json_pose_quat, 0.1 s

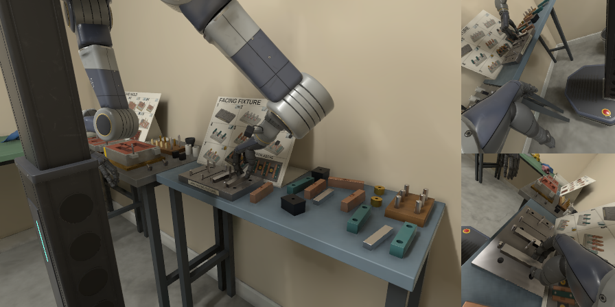R 389 -62 863, -6 4 -100, 1 100 4, 12, tips 15 32 124, 25 59 126, 5 60 125, -10 43 56, -22 42 51. L 53 321 837, 0 0 -100, -70 71 0, 96, tips 15 12 123, 21 -106 124, 4 -106 125, -13 -107 122, -28 -104 102. Base. Camera -251 -640 1203, 68 67 -30, 69 -72 -4
{"right": {"position": [0.389, -0.062, 0.863], "rotation": [0.031, -0.003, -0.999, -0.019], "gripper": 0.012, "thumb": [0.015, 0.032, 0.124], "index": [0.025, 0.059, 0.126], "middle": [0.005, 0.060, 0.125], "ring": [-0.010, 0.043, 0.056], "little": [-0.022, 0.042, 0.051]}, "left": {"position": [0.053, 0.321, 0.837], "rotation": [0.001, -0.378, 0.926, 0.000], "gripper": 0.096, "thumb": [0.015, 0.012, 0.123], "index": [0.021, -0.106, 0.124], "middle": [0.004, -0.106, 0.125], "ring": [-0.013, -0.107, 0.122], "little": [-0.028, -0.104, 0.102]}, "base": [0.000, 0.000, 0.000]}

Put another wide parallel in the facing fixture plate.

{"right": {"position": [0.388, -0.061, 0.863], "rotation": [0.044, -0.003, -0.999, -0.019], "gripper": 0.000, "thumb": [0.019, 0.055, 0.115], "index": [0.022, 0.046, 0.121], "middle": [0.006, 0.049, 0.120], "little": [-0.021, 0.041, 0.051]}, "left": {"position": [0.052, 0.321, 0.837]}}
